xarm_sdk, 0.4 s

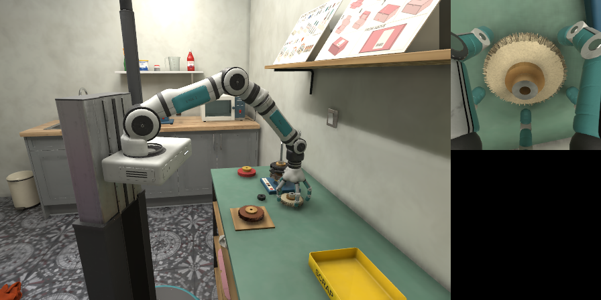R 614 311 856, 1 0 -100, 87 50 1, 120, tips 0 -69 147, 65 -21 147, 40 55 147, -40 55 147, -65 -21 147. Base. Camera 493 -767 1413, -17 94 -30, 98 18 0
arm.set_servo_cartesian([614.2, 310.6, 856.1, 179.6, 0.1, 119.8])
arm.set_gripper_position(647)
arm.move_thumb(0.0, -68.7, 146.6)
arm.move_index(64.8, -21.2, 146.7)
arm.move_middle(39.8, 54.8, 146.8)
arm.move_ring(-40.1, 55.0, 146.7)
arm.move_little(-64.7, -21.1, 146.6)
base.move(0.0, 0.0, 0.0)

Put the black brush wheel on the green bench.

arm.set_servo_cartesian([575.2, 305.2, 920.5, 179.0, -0.1, 119.0])
arm.set_gripper_position(645)
arm.move_thumb(0.0, -68.4, 146.6)
arm.move_index(65.1, -21.2, 146.6)
arm.move_middle(40.3, 55.8, 146.7)
arm.move_ring(-40.2, 54.9, 146.7)
arm.move_little(-65.5, -21.3, 146.5)
base.move(-0.1, 0.0, 0.0)
